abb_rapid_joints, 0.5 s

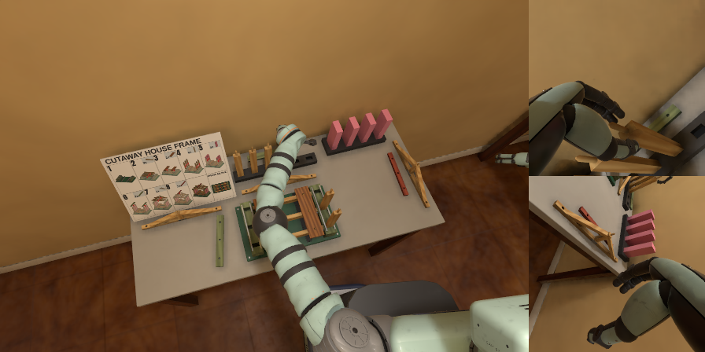R joints 34 57 -6 53 116 -88 -74, 539 -515 195, 36 -14 -92, 35 94 -1, 61, tips 13 3 104, 18 76 105, 3 76 105. L joints 70 42 -64 53 72 -62 60, 684 277 206, -1 0 -100, -98 -18 1, 32, tips 13 -17 105, 18 -61 105, 3 -61 105. Torso joints 323. Base. Camera 104 376 1175, 42 -2 -91, -7 -100 -2
T_ROB_R: MoveAbsJ [34.1,57.0,-5.7,52.6,116.0,-87.5,-74.4], vmax, fine, tool0;
T_ROB_R: g_MoveTo 60.5;
T_ROB_R: Set_thumb [12.8,2.6,104.4];
T_ROB_R: Set_index [18.0,75.5,105.4];
T_ROB_R: Set_middle [3.3,75.9,105.3];
T_ROB_L: MoveAbsJ [70.0,41.9,-64.4,52.9,72.2,-62.1,60.3], vmax, fine, tool0;
T_ROB_L: g_MoveTo 31.7;
T_ROB_L: Set_thumb [12.7,-16.9,104.7];
T_ROB_L: Set_index [17.5,-61.0,105.4];
T_ROB_L: Set_middle [3.3,-61.4,105.0];
Set_torso [323.2];
Set_base [0.0,0.0,0.0];

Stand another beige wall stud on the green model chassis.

T_ROB_R: MoveAbsJ [34.1,57.0,-5.7,52.6,115.9,-87.5,-74.5], vmax, fine, tool0;
T_ROB_R: Set_thumb [12.6,2.6,104.4];
T_ROB_R: Set_index [18.0,75.7,105.4];
T_ROB_R: Set_middle [3.6,75.7,105.3];
T_ROB_L: MoveAbsJ [68.5,39.7,-67.1,49.6,70.1,-56.6,59.6], vmax, fine, tool0;
T_ROB_L: g_MoveTo 31.6;
T_ROB_L: Set_thumb [12.1,-16.7,104.5];
T_ROB_L: Set_index [17.7,-60.5,105.5];
Set_base [0.1,-0.1,0.0];
